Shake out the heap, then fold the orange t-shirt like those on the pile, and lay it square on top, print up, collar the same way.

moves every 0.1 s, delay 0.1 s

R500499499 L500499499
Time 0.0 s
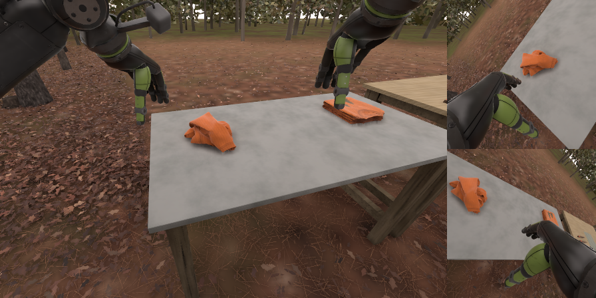C535 R551530343500600500514500599096t515488623i521606624m504606625r487607622l472604602e601518276 L461543352500600501485501401096t515512623i521394624m504394625r487393622l472396602e397532298 E509535

R500497499 L500497499
R500493499e500494500 L500493499e500494500
R501487498e501487500 L501486499e500487500
R501481498e501482500 L501480499e500481500
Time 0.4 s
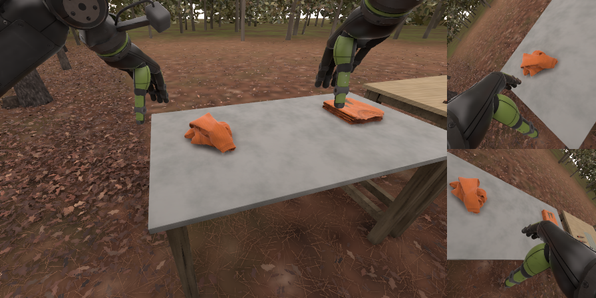C535 R551529343500600500514500599096t515488623i521606624m504606625r487607622l472604602e601517276 L461543352500600500485500401096t515512623i521394624m504394625r487393622l472396602e397532298 E509535

R501476499e499479500 L501476498e501479500
R500473499e497477501 L500474499e502478501
R500475499e498478501 L500475499e501478501
R500478499e500479500 L500477499e500479500
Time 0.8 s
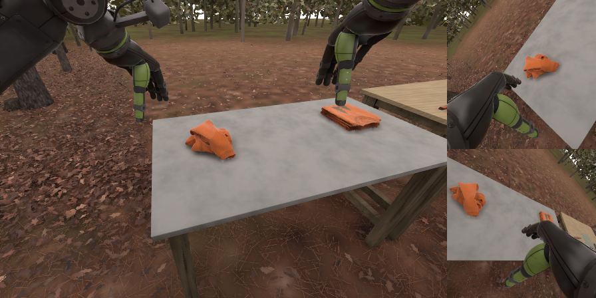C535 R551528343500600500514500599096t515488623i521606624m504606625r487607622l472604602e600517276 L461541352500600501485501401096t515512623i521394624m504394625r487393622l472396602e398532298 E509535

R501479499e500480500 L501479498e500479500
R501478498e500480500 L501479499e500480500
R501478498e500480500 L501478499e501480501
R500480499e500480500 L500479499e500480500
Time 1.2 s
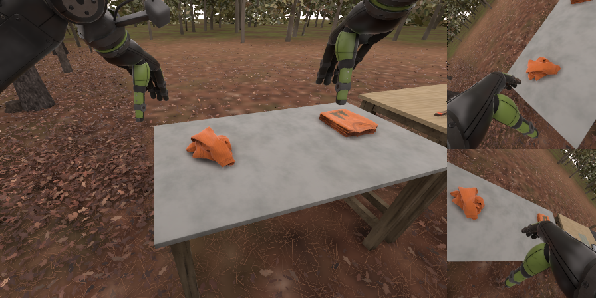C535 R551528343500600500514500599096t515488623i521606624m504606625r487607622l472604602e600517276 L461541352500600501485501401096t515512623i521394624m504394625r487393622l472396602e398531298 E509535

R500480499e500481500 L500480498e500481500
R500480499e500481500 L500479498e500481500
R501479499e500481501 L501479499e500481501
R501479499e500480501 L501479499e500480500
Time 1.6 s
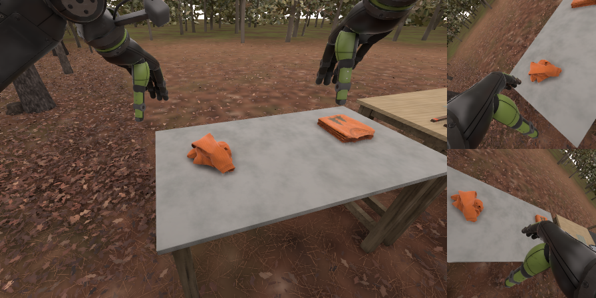C535 R551528343500600500514500599096t515488623i521606624m504606625r487607622l472604602e600517276 L461541352500600501485501401096t515512623i521394624m504394625r487393622l472396602e398532298 E509535

R501480498e500480500 L501480499e500480500
R500480498e500481500 L500480499e500481500
R500480498e500481501 L500480498e500481500
R500482499e501482501 L500482498e499482500
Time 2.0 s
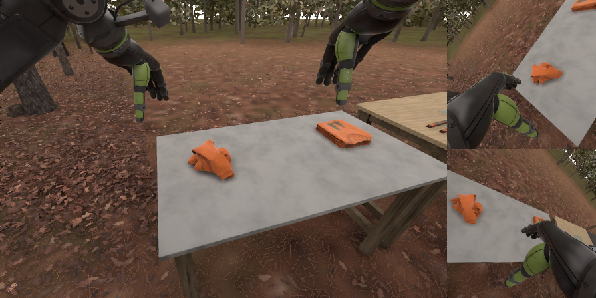C535 R551528343500600500514500599096t515488623i521606624m504606625r487607622l472604602e600517275 L461541352500600500485500401096t515512623i521394624m504394625r487393622l472396602e398532298 E509535

R501488499e503486500 L500488499e498486500
L500494499
hold
hold
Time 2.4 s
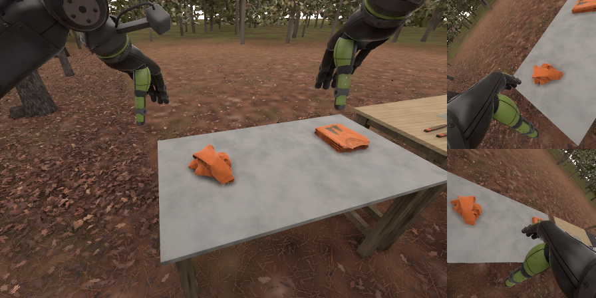C535 R551530343500600500514500599096t515488623i521606624m504606625r487607622l472604602e601518275 L461543352500600500485500401096t515512623i521394624m504394625r487393622l472396602e397533297 E509535

hold
hold
hold
R500498499 B503497503
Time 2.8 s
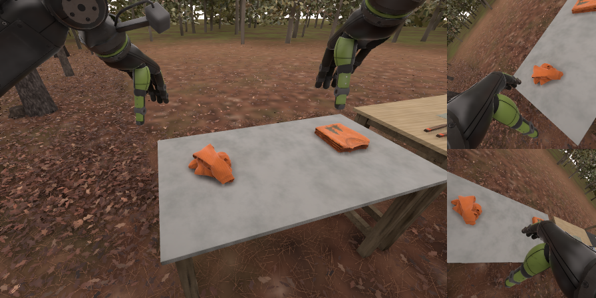C535 R551530343500600500514500599096t515488623i521606624m504606625r487607622l472604602e601517275 L461543352500600500485501401096t515512623i521394624m504394625r487393622l472396602e397532297 E509535

B507490508
B513482514
B519474519
B525467524
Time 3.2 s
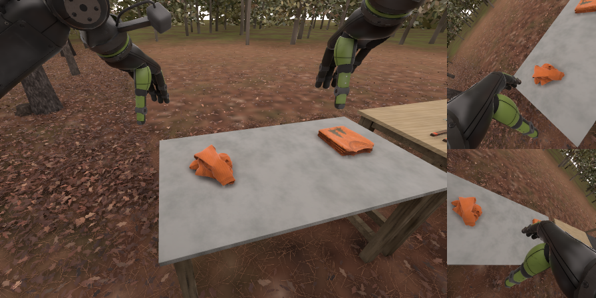C535 R552529343501600500514499599096t515488623i521606624m504606625r487607622l472604602e603518276 L462543352500600501485501401096t515512623i521394624m504394625r487393622l472396602e399532299 E509535

B529461529
B533457533
R499499499 B537453536
B540450539
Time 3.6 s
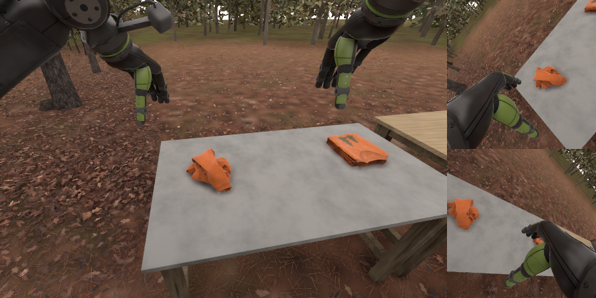C535 R551530343500600500514500599096t515488623i521606624m504606625r487607622l472604602e601518276 L461543352500600501485501401096t515512623i521394624m504394625r487393622l472396602e398532298 E509535

B542447541
B542446542
B542446542
B541446541
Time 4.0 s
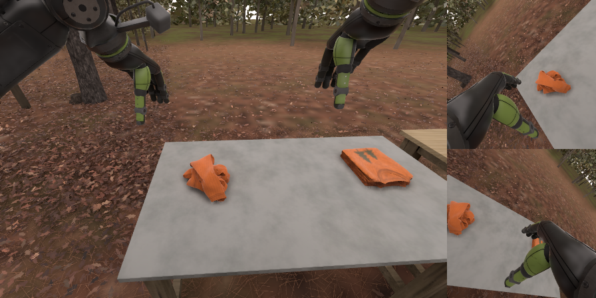C535 R551530343500600500514500599096t515488623i521606624m504606625r487607622l472604602e600517276 L461543352500600500485500401096t515512623i521394624m504394625r487393622l472396602e397532297 E509535

B540448539
B537452537
L499499499 B534457533
B530462529
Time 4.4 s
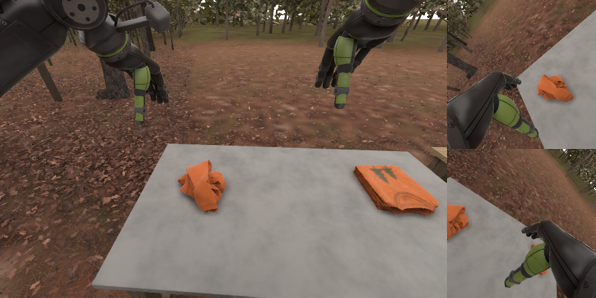C535 R551530343500600500514500599096t515488623i521606624m504606625r487607622l472604602e600517275 L461543352500600500485500401096t515512623i521394624m504394625r487393622l472396602e396532297 E509535

B525467525
B519474520
B514481514
B508489508
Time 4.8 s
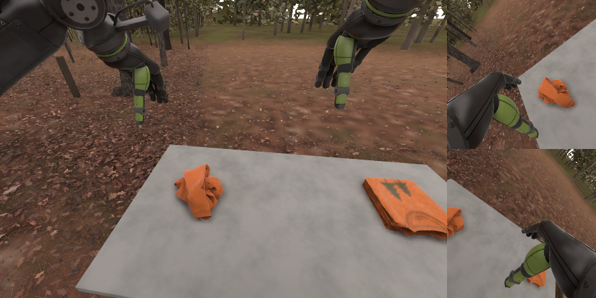C535 R550530342500600500514500599096t515488623i521606624m504606625r487607622l472604602e600517275 L461543351500600500485500401096t515512623i521394624m504394625r487393622l472396602e396532297 E509535

hold
hold
hold
hold
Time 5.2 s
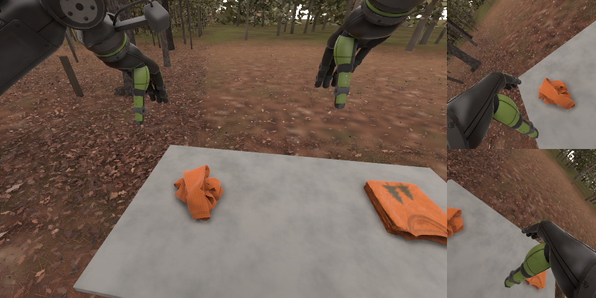C535 R551529342501600500514499599096t515488623i521606624m504606625r487607622l472604602e601517275 L461543352500600501485501401096t515512623i521394624m504394625r487393622l472396602e398532297 E509535

hold
hold
hold
hold
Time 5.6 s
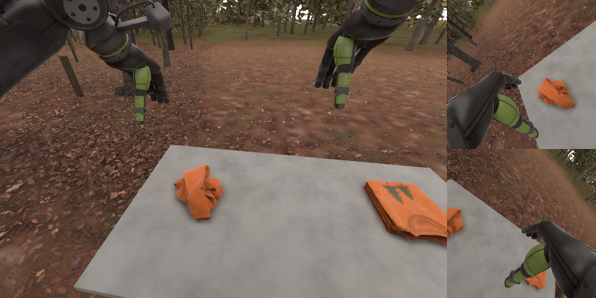C535 R551530343500600500514500599096t515488623i521606624m504606625r487607622l472604602e601517275 L461543352500600500485500401096t515512623i521394624m504394625r487393622l472396602e397532297 E509535

hold
hold
E497504
E487521
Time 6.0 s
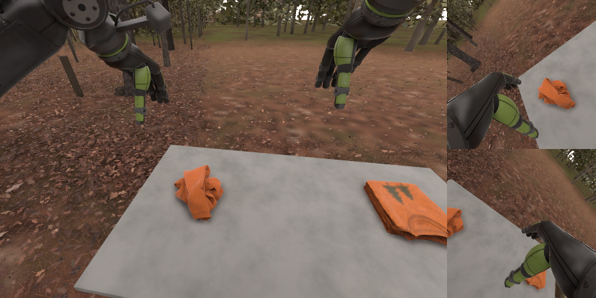C535 R550529343500600500514500599096t515488623i521606624m504606625r487607622l472604602e601517276 L461543352500600501485501401096t515512623i521394624m504394625r487393622l472396602e397532297 E508535

E473542
E465554
E470545
hold
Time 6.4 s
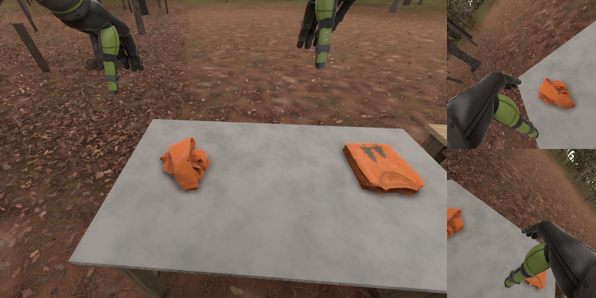C546 R536526350500600500502500600096t515488623i521606624m504606625r487607622l472604602e594513289 L446539348500600500497500400096t515512623i521394624m504394625r487393622l472396602e390528286 E502546

hold
hold
hold
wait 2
L501501500m500501500r500501500
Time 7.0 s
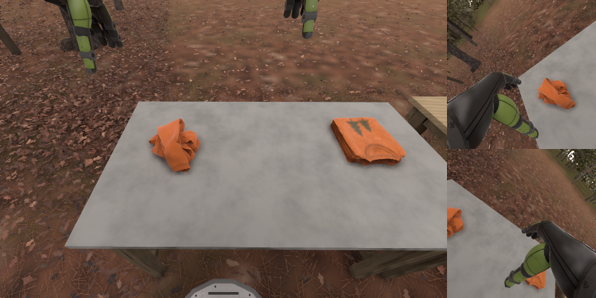C548 R533525351500600500500500600096t515488623i521606624m504606625r487607622l472604602e593513292 L443538347500600501500501400096t515512623i521394624m504394625r487393622l472396602e388527284 E500548

L501504502t500499500i500501500l500501500
L501509506500499500500t500493502i500503501m500502500r500501500
L502513509t500498501i500502501m500501500r500501500l500501501
L502518512501499500500i500501500m500501500r500501500l500502501
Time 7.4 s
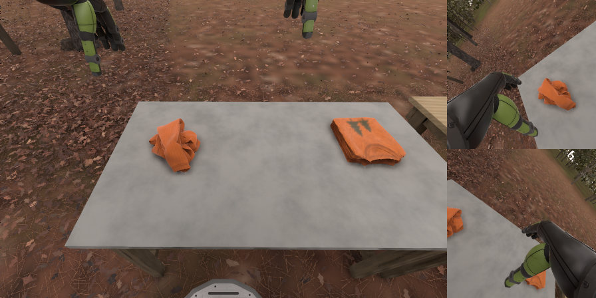C548 R533525351500600500500500600096t515488623i521606624m504606625r487607622l472604602e593513292 L443542350500600500500500400096t515508624i521396625m504395625r488395622l472397602e388529285 E500548

L502522514501498500500m500501500r500502500
L502525516501498501500r500501500l500500501
L503527518501498501500t500499500r500501500
L504531520501498500500i500497499m500501500
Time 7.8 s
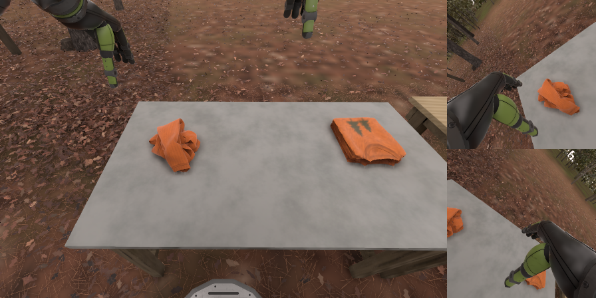C548 R533525351500600500500500600096t515488623i521606624m504606625r487607622l472604602e593513292 L444553357499600502503502400095t515509624i521401626m504396625r488396622l472397603e389534288 E500548

L504533521501498500500t500498501i500495499r500501500l500501501
L503534522502497500500t500500501i500497499m500502500r500501500e506511509
L503535523502497500500t500499500m500501500r500502500
L503536524502497500500t500494501i500501500m500501500
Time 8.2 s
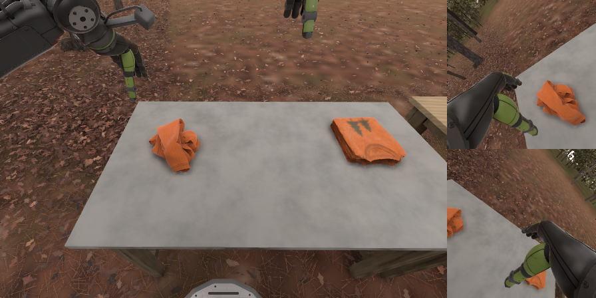C548 R533525351500600500500500600096t515488623i521606624m504606625r487607622l472604602e593513292 L446568368500600503507503400095t515508624i521398625m504398625r488398622l472399604e392540292 E500548

L503537524t500499500i500501500m500502500l500501500
L503536524501498500500i500501500
L503535523502497500500t500501500m500501500r500501500l500501501
L503534522502497500500t500501500i500501500m500501500l501502501
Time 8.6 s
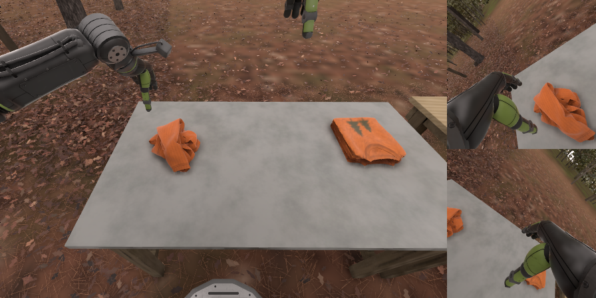C548 R533525351500600500500500600096t515488623i521606624m504606625r487607622l472604602e593513292 L447585379500600504510504401092t515506625i521400625m504399625r488399622l472400604e396547297 E500548

L503533522501497501500r500502500l500501501e515514512
L503531521501498501500t500493501i500503501m500502500e515512511
L503528519502498500500t500498500i500501500r500502500e514512509
L502526516502498500500t500491502i500505501m500503501e514513509
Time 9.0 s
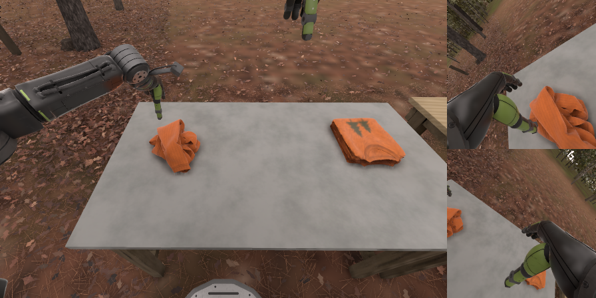C548 R533525351500600500500500600096t515488623i521606624m504606625r487607622l472604602e593513292 L448599388499600505514505401086t515502625i521402626m504401625r488401622l472401605e402553301 E500548

L502521515502498500500t500502499i500501499m500501500l500501501
L502519512t500493501i500502501m500503500r500501500
L502515510501499500500t500503498i500499499m500501499
L501510507t500494501i500505501m500503500r500501500
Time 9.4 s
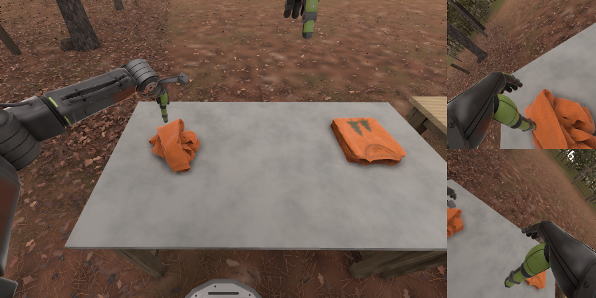C548 R533525351500600500500500600096t515488623i521606624m504606625r487607622l472604602e593513292 L449608394499600506516506401080t515499626i521404626m504404625r488402621l472402606e408557304 E500548

L501505503t500505499i500499499m500499500
L500501500
hold
L500499499
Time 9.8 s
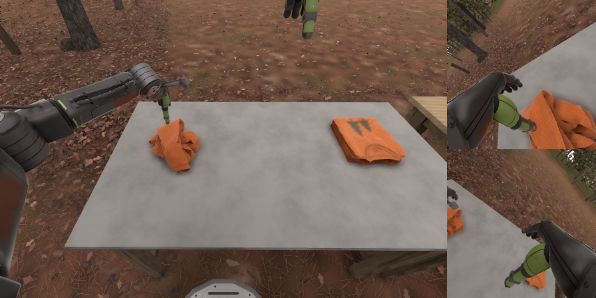C548 R533525351500600500500500600096t515488623i521606624m504606625r487607622l472604602e593513292 L449610396499600507516507402085t515503625i521403625m504403625r488402621l472402606e409558305 E500548

hold
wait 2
L501497498
hold
hold
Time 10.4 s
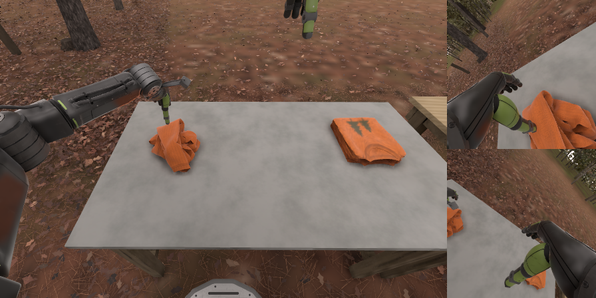C548 R533525351500600500500500600096t515488623i521606624m504606625r487607622l472604602e593513292 L449609395499600507516507402085t515503625i521403625m504403625r488402621l472402606e409558305 E500548

hold
L500502499
L501506500
L502511500
L502515500499499500500
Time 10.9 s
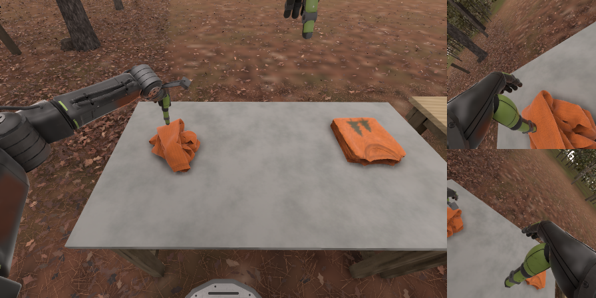C548 R533525351500600500500500600096t515488623i521606624m504606625r487607622l472604602e593513292 L450611396499600507516507402085t515503625i521403625m504403625r488402621l472402606e409560305 E500548

L502519501
L503521502499500500500
L503522502
L503522501499500500500
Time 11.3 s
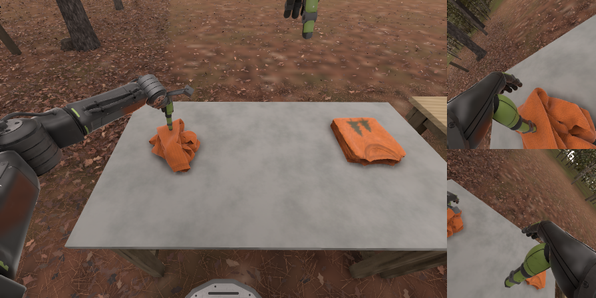C548 R533525351500600500500500600096t515488623i521606624m504606625r487607622l472604602e593513292 L451620397499600505517505402085t515503625i521403625m504403625r488402621l472402606e413564306 E500548

L502520501e509507502
L502517500
L501512500500500500500
L501508500
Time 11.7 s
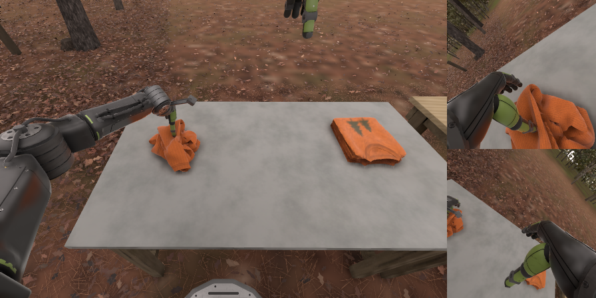C548 R533525351500600500500500600096t515488623i521606624m504606625r487607622l472604602e593512292 L451629397499600504517504401085t515503625i521403625m504403625r488402621l472402606e416567307 E500548

hold
hold
Lt500495499i500506500m500506500r500506500l500502501
Lt500489500i500512500m500512500r500512500l501507503
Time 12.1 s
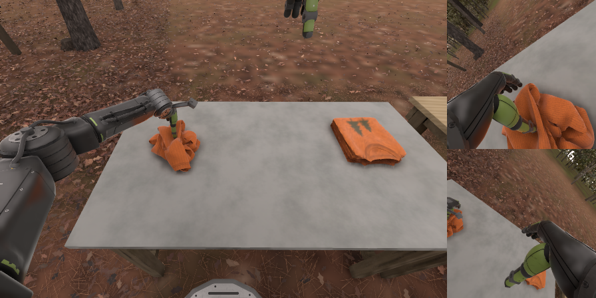C548 R533525351500600500500500600096t515488623i521606624m504606625r487607622l472604602e593512292 L452630398499600504517504401085t515503625i521403625m504403625r488403621l472402606e416568307 E500548

Lt500489500i500512500m500512500r500512500l501508503
Lt500488500i500512500m500512500r500512500l500510502
Lt500489500i500512500m500512500r500512500l500512501
Lt500490500i500505500m500505500r500505500l500512500
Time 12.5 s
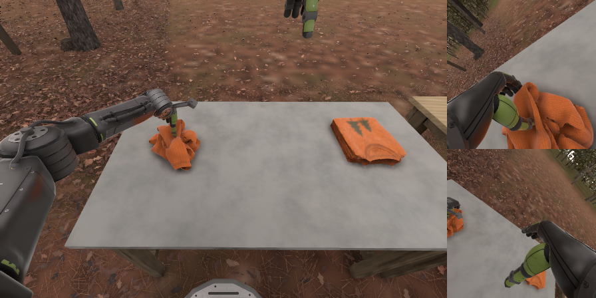C548 R533525351500600500500500600096t515488623i521606624m504606625r487607622l472604602e593512292 L452631398499600504517504401057t515490624i521419625m504418625r488418622l473413609e416568307 E500548

Lt500497500i500505500m500505500r500505500l500505500
Lt500497500l500503500
Lt500497500
Lt500496500
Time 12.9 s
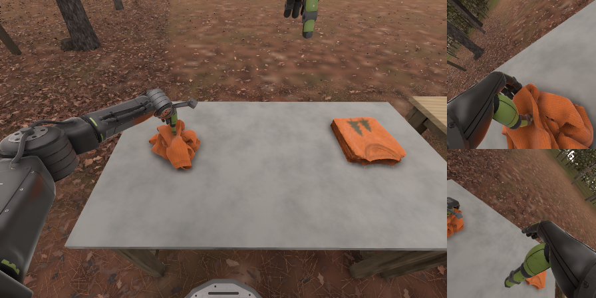C548 R533525351500600500500500600096t515488623i521606624m504606625r487607622l472604602e593512292 L452631398499600504517504401045t515485625i521425625m504425625r488425622l472422609e416568307 E500548

Lt501484497i500509498m500505499r500507500l500507500
Lt503470492i500517496m500509498l500507500
Lt504462486i500522494m500513497r500507500l500507500
Lt504467485i499520494m500513496r500506500l500506500
